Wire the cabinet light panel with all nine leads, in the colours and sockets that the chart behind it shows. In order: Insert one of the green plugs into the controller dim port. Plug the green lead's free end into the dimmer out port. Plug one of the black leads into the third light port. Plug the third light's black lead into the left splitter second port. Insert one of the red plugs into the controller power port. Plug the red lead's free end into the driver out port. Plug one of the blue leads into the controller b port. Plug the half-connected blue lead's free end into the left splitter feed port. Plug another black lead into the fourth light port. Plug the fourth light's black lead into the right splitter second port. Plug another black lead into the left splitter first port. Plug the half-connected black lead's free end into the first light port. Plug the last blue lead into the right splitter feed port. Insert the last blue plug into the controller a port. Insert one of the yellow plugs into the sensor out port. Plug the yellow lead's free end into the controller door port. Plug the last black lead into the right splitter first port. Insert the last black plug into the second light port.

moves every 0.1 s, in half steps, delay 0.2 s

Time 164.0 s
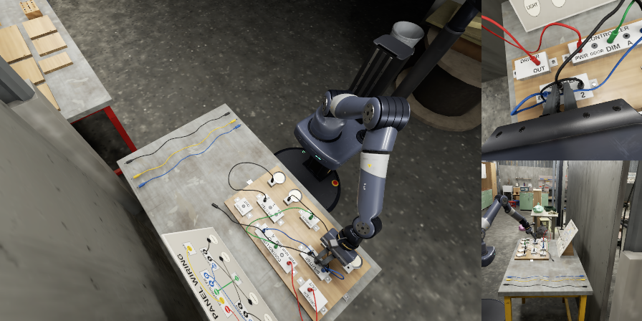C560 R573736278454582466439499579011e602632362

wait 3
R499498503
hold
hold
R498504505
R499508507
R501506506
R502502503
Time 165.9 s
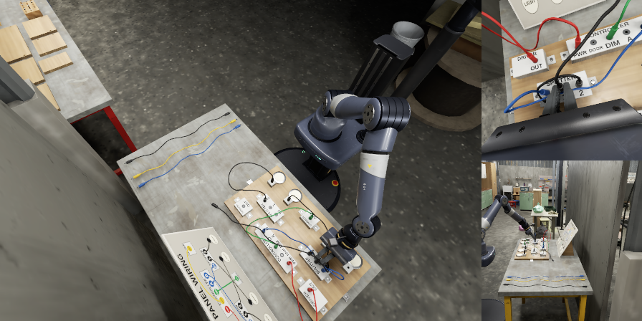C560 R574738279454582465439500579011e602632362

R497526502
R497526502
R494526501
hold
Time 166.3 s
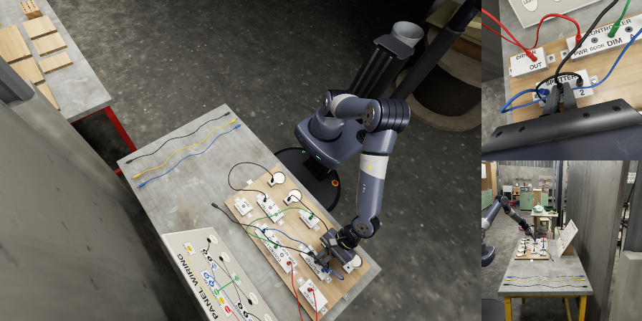C560 R574740279454582465439500579011e603633361

R494524501
R497512502
R498500504
R498498505
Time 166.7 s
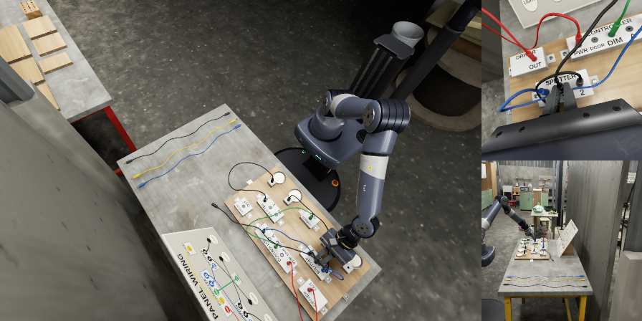C560 R574741279453581464439500579011e603634360

hold
hold
R498498505500502500511
hold
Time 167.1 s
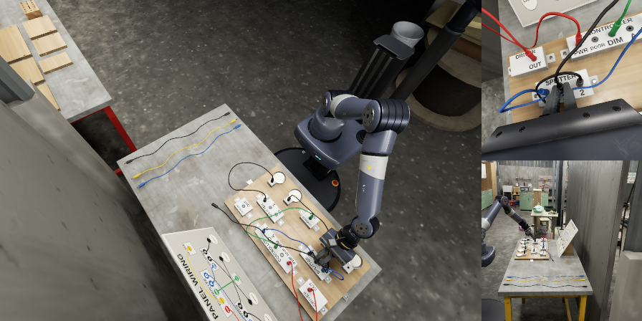C560 R574741279454582465439500579011e602633361

hold
hold
hold
hold
R509476508
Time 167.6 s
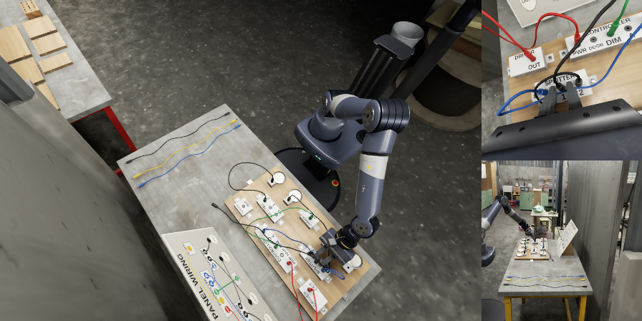C560 R574740279454582466440500580022e602633361

R516450516502498499500
R513420523507492501500
R502402524516484500500
R484388525525476500500
R465386527531470501508
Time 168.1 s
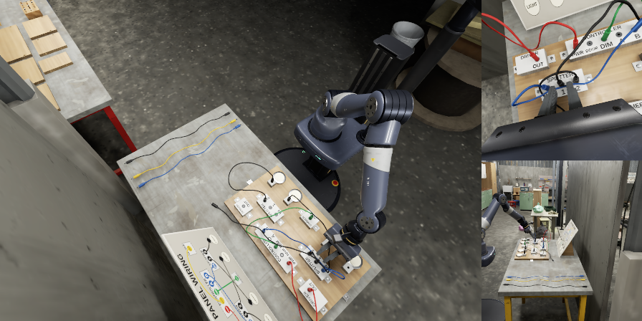C560 R576731282455583466438498578022e604627367

R437400535536466503500
R415420546540462502500
R397444554545458502500
R388464559547454501500
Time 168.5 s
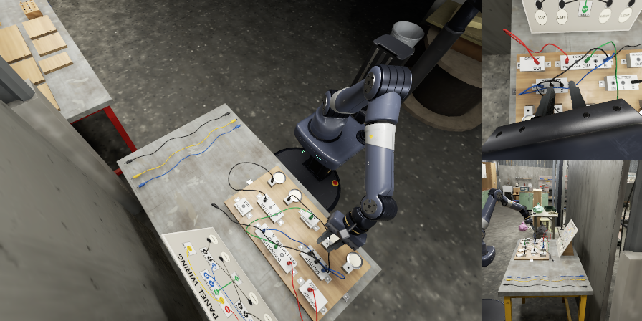C560 R569707288460589476423482561030e600618378

R388484559548454503500
R391494559546454504500
R393498558548454503500
R391498559548454503500
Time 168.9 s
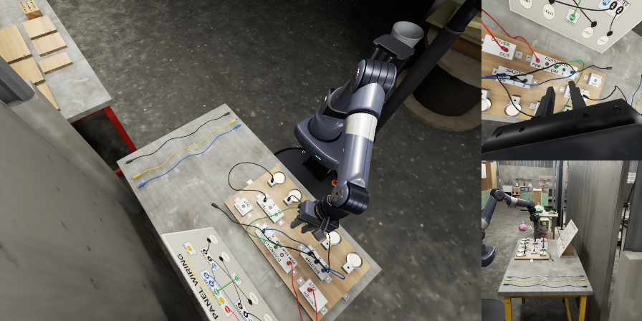C560 R546699300464593495409467523030e590618380

R390500558548454503500
R388498559548454503500
R387502560548454503500
R388510561546454504500
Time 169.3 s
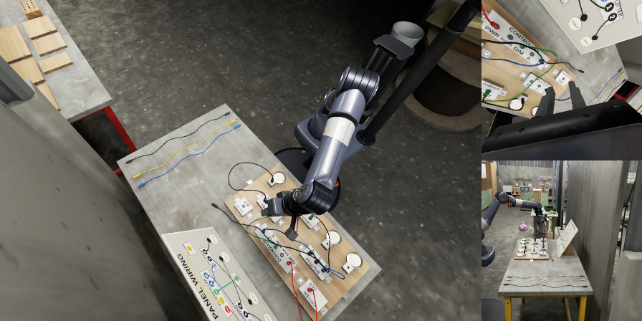C560 R522699312462591514409465479030e580623378

R388524561546454504500
R390542558543458503500
R413570545539462503500
R433598536534464504500
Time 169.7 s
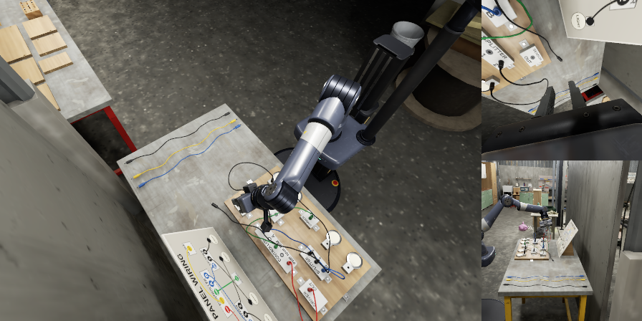C560 R501701323454584529421476444030e570629375

R456612525527472503500
R470616517520478503500
R481612511513486502500
R489592509
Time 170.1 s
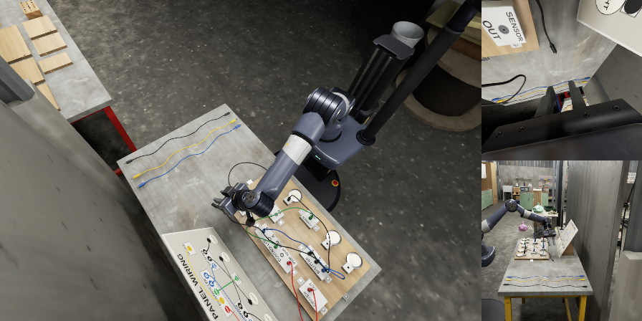C560 R483718332444574537440494420030e561639371

R494568506
R496544505
R498524504
R499508503
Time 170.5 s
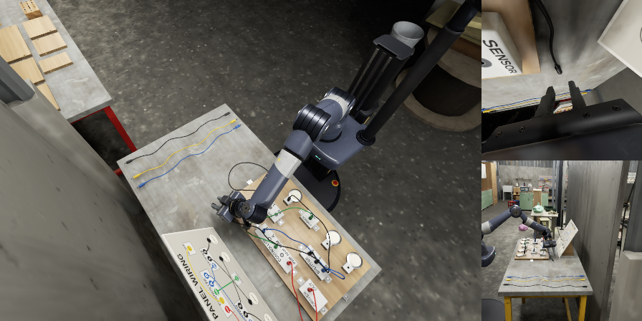C560 R479740334440570538446500416030e556650366

hold
R501500502
hold
hold
hold
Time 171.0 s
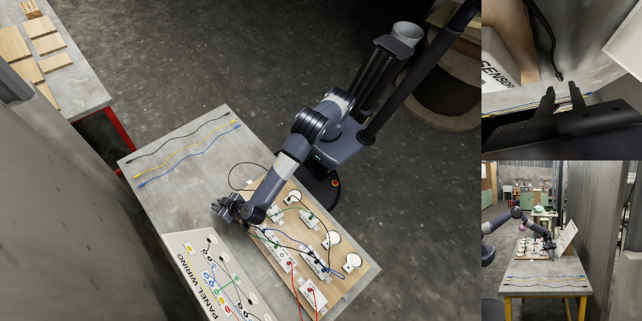C560 R478745334440570538446500416030e555652366

R495510503499500498491
R489522504
R491526505
R497520502
R501514502
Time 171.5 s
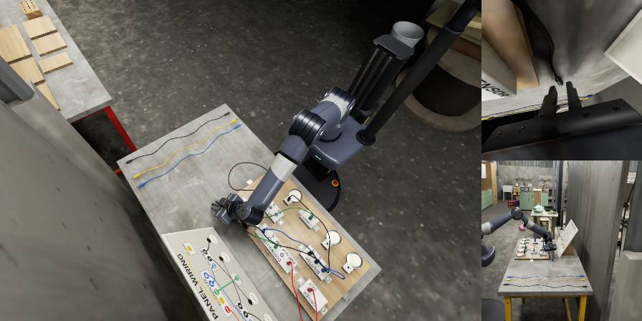C560 R477748335441571538446500416021e553654365

R501510502
R501504502
hold
R501500502500500500479
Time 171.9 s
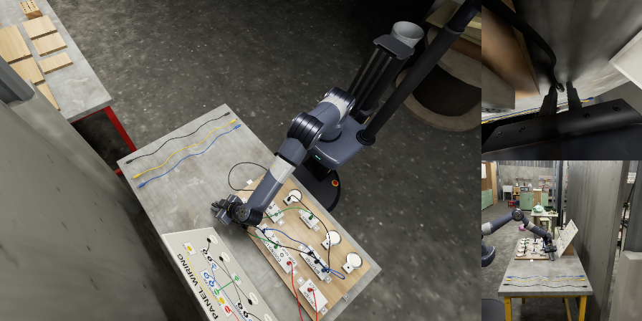C560 R477752335440571538446500416021e553656365

hold
hold
hold
hold
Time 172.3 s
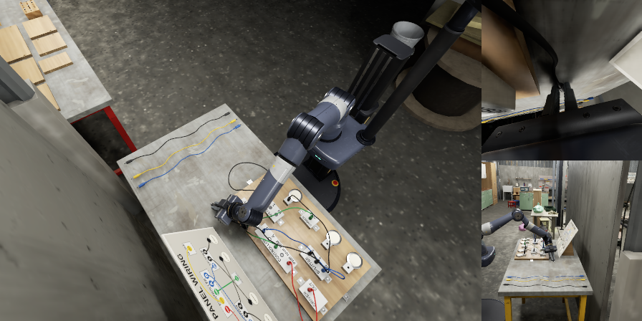C560 R477752335440571538446500416011e553656364

hold
R501474502
R504444502497502499500
R510414501493506499500
R515400503488510500500
R522384502483514498500
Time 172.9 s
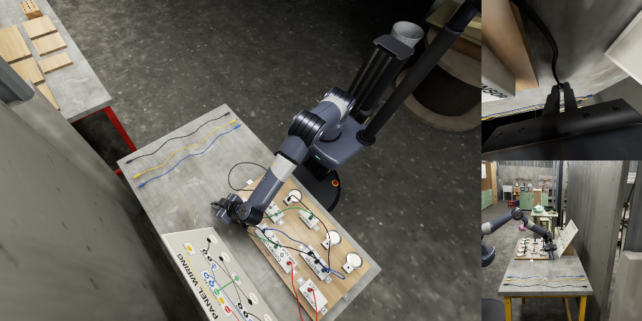C560 R477746335441571538446499416011e554653366

R525374500480518497500
R528374500478520498500
R528372500475520500500
R528372500474522499500
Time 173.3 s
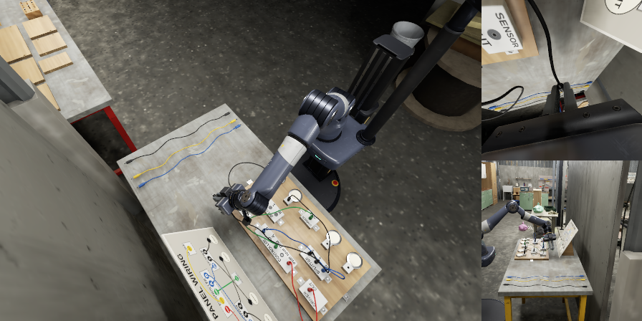C560 R481722334445576535438490422011e560638373

R530374499473524497500
R539378496471524498500
R554388490469524499500
R574404477468526500500
